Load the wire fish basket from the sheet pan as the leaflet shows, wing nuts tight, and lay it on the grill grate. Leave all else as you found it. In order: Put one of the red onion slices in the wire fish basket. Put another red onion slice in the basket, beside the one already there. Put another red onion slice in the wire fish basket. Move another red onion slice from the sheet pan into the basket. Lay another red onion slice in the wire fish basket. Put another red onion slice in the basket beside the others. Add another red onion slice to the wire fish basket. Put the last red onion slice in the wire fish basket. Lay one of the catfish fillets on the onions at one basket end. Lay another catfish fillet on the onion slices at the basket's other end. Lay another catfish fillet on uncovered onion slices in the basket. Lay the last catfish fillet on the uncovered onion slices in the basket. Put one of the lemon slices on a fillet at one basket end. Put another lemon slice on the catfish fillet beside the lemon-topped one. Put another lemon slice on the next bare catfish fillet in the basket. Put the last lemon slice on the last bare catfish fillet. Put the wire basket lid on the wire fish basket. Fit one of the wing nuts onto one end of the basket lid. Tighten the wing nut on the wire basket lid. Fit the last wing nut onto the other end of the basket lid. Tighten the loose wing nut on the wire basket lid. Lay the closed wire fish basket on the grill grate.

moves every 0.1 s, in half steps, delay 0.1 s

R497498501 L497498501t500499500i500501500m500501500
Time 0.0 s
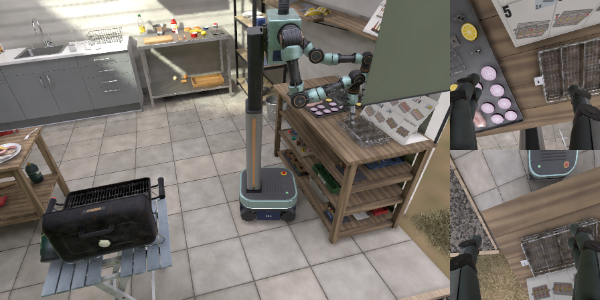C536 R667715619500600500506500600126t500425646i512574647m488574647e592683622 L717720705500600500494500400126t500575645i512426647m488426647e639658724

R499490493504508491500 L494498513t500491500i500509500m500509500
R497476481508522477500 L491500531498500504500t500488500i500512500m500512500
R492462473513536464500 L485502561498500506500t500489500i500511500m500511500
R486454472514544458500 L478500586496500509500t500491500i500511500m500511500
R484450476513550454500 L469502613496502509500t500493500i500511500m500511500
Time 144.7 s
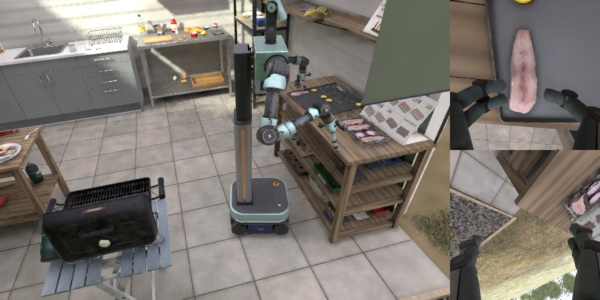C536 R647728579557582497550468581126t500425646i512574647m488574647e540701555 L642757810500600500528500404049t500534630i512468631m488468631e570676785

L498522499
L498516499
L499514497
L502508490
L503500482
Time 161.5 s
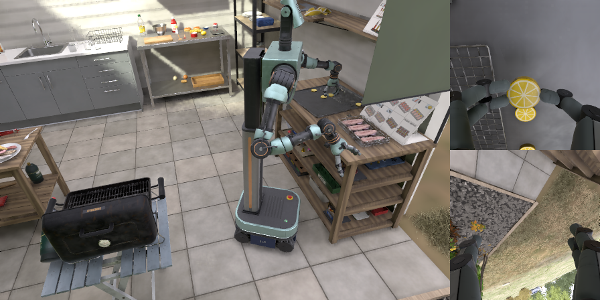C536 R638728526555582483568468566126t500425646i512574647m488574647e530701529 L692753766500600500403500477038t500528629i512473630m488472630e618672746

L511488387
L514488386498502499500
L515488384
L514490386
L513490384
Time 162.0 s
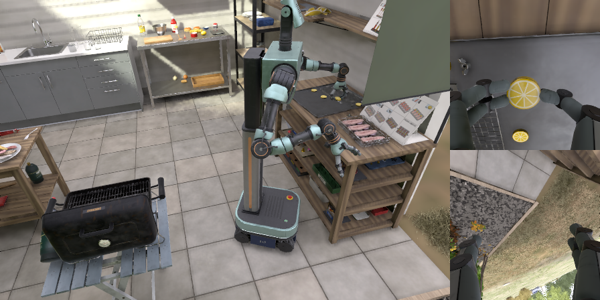C536 R639728526555582483568468566126t500425646i512574647m488574647e530701529 L696749738500600500402500478038t500528629i512473630m488472630e617678743

L513490388
L513488384
L514488386499502502500
L514490386
L513490388
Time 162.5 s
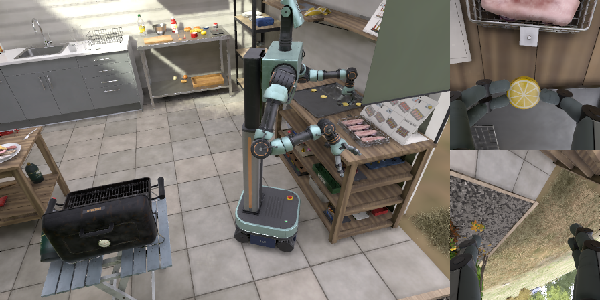C536 R638728526555582483568468566126t500425646i512574647m488574647e530701529 L700747709500600500402500478038t500528629i512473630m488472630e622693726

L512490390
L509490402
L506492424
L504494450
L501496477
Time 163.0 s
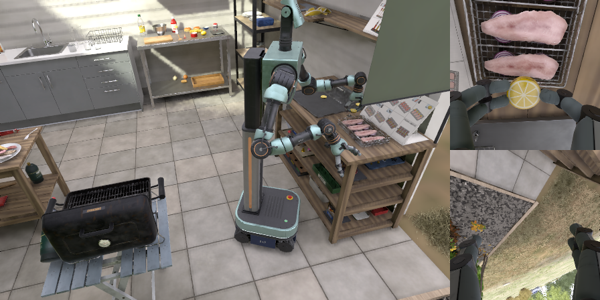C536 R638728525555582483568468566126t500425646i512574647m488574647e530701529 L703745684499600499402499479038t500528629i512473630m488472630e628702703

hold
hold
hold
hold
hold
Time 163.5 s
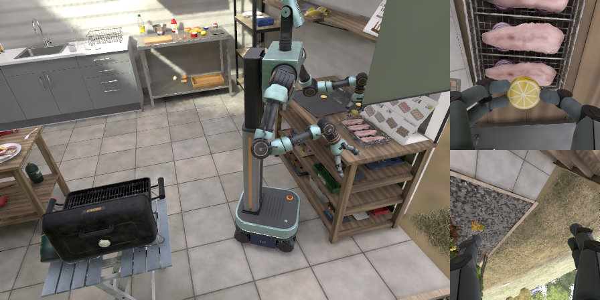C536 R638728526555582483568468566126t500425646i512574647m488574647e530701529 L704744680499600499402499479038t500528629i512473630m488472630e629703700

L499500502
L498500504
hold
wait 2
L498512499501500498500
L498530499
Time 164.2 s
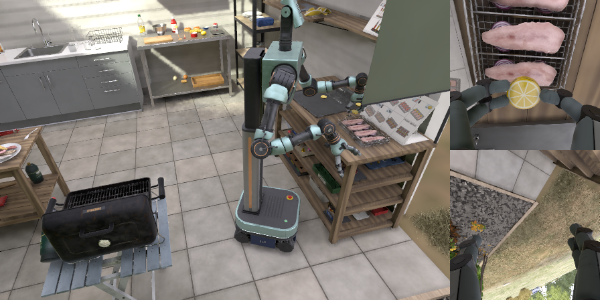C536 R638728525555582483568468566126t500425646i512574647m488574647e530701529 L704745680499600499402499479038t500528629i512473630m488472630e629703700

L498550499
L500558500501502498500
L498554499
L498542499
L497530501
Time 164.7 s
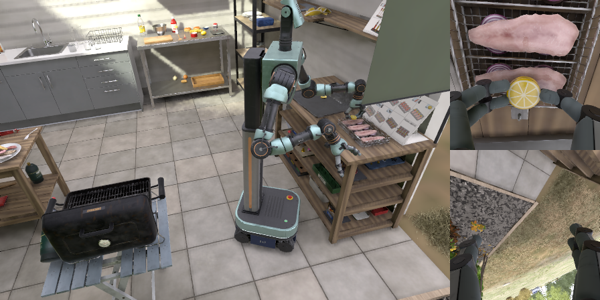C536 R638728525555582483568468566126t500425646i512574647m488574647e530701529 L704756680500600500402500480038t500528629i512473630m488472630e626705697

L497522501
hold
hold
L499498502
hold
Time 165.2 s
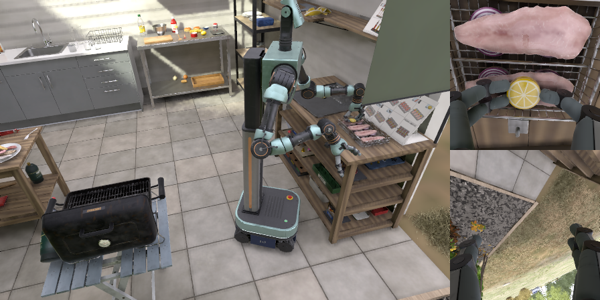C536 R638728525555582483568468566126t500425646i512574647m488574647e530701529 L704762680501600500402501480038t500528629i512473630m488472630e626706696

Lt500497499i500503499m500504499
Lt500499500i500501500m500501500
Lt500501500i500499500m500499500
Lt500502500i500498500m500498500
Lt500503500i500496500m500496501
Lt500504501i500496501m500496503
Lt500506503i500495503m500495505
L498500499t500504502m500494505
L498498499
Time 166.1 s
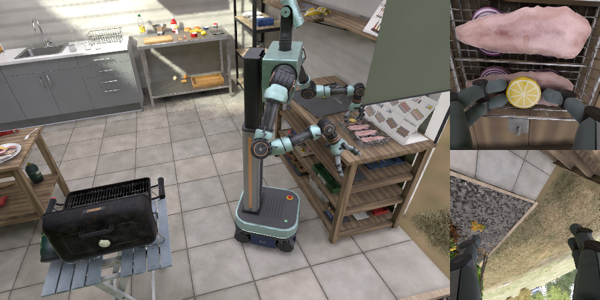C536 R638728525555582483568468566126t500425646i512574647m488574647e530701529 L704761680501600500402501480049t500534631i512467632m488469632e626705696

L497486501m500494504
L499468502m500494503
L499442508m500498500
L497426523m500502497
L493442558m500503497
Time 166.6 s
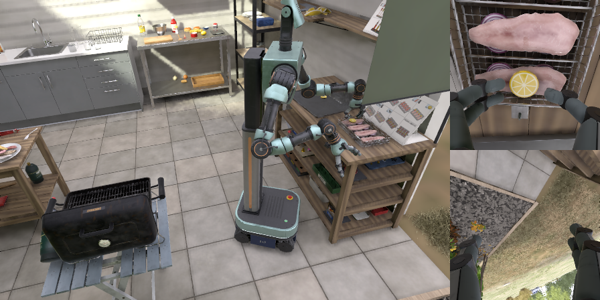C536 R639728525555582483568468566126t500425646i512574647m488574647e530701529 L704753681501600500402501480053t500535632i512466633m488463636e626705698

L491470592m500503498
L489488613499498502500
L489492617
L490494615
L491494613
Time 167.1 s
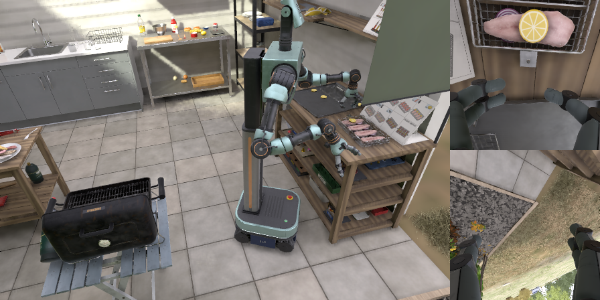C536 R638728526555582483568468566126t500425646i512574647m488574647e530701529 L702747705500600500402500479052t500535632i512466633m488466634e624696719

L490492615
L488492614
L487492616501498498500
L488494614
L490494609
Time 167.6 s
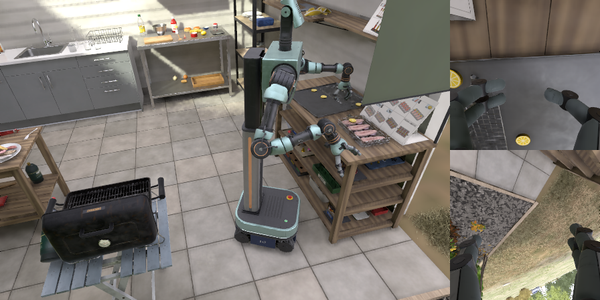C536 R638728526555582483568468566126t500425646i512574647m488574647e530701529 L699746735501600500402501478052t500535632i512466633m488466634e620681739

L491494598
L491494577
L494494550
L496496524
hold
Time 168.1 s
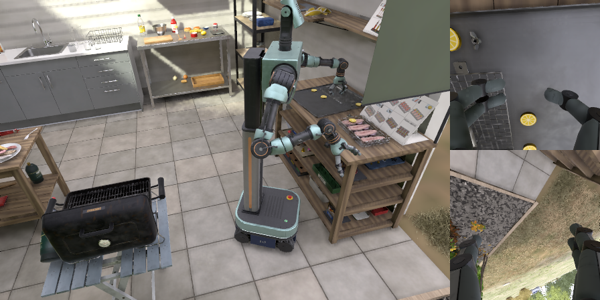C536 R638728526555582483568468566126t500425646i512574647m488574647e530701529 L698745755501600500402501478052t500535632i512466633m488466634e619672745

hold
hold
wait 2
L497496497
hold
hold
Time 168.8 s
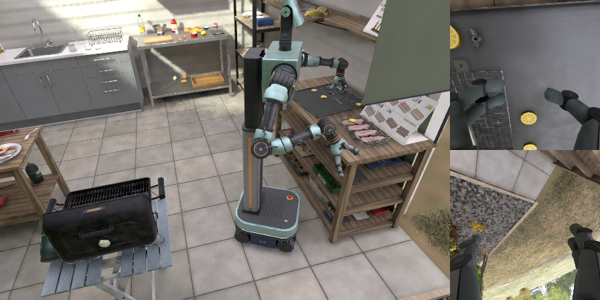C536 R639728526555582483568468566126t500425646i512574647m488574647e530701529 L698745755501600500402501478052t500535632i512466633m488466634e619671746

hold
B498503500
B491512500
B481526500
B473538500
B467546500
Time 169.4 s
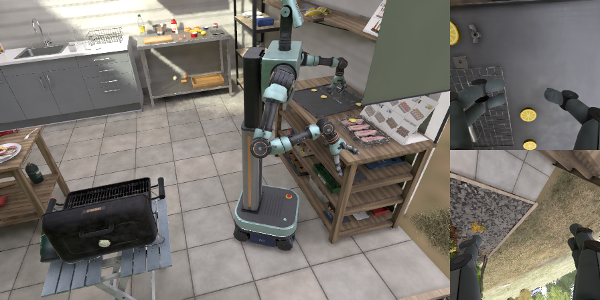C536 R637729529555582484568467566126t500425646i512574647m488574647e528701534 L696744758501600501402501478052t500535632i512466633m488466634e617671751

B466547500
B469543500
B475536500
B484523500
hold
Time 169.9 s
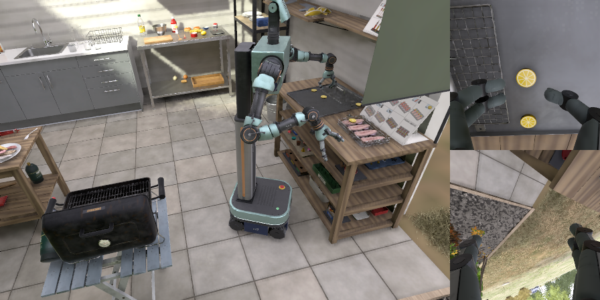C536 R627727558555582483568468566126t500425646i512574647m488574647e519701560 L686745787501600500402501478052t500535632i512466633m488466634e609671777

hold
hold
hold
hold
hold
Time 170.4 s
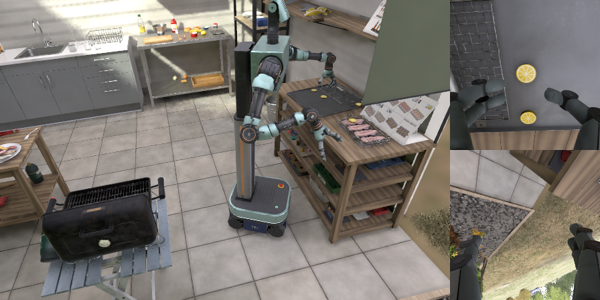C536 R627728558555582484568468566126t500425646i512574647m488574647e518701562 L686744787501600501402501478052t500535632i512466633m488466634e608671779

hold
hold
hold
L497516497t500499500
L496538498t500498501i500502500m500502500
